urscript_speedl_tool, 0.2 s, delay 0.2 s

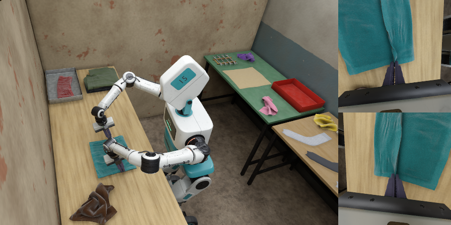R -260 1308 1186, 23 97 10, -89 24 -38, 3. L -142 1308 936, 23 97 10, 89 -25 38, 4. Base. Camera 2134, 7 66 75, 99 -11 0

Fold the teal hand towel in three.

speedl(in_tool([0.002, 0.041, -0.005, -0.19, 0.00, 0.00]), a=5) # right
rq_move(184) # right
speedl(in_tool([0.003, -0.038, -0.008, 0.21, -0.02, 0.00]), a=5) # left
rq_move(182) # left
set_base([0.000, 0.000, 0.00])
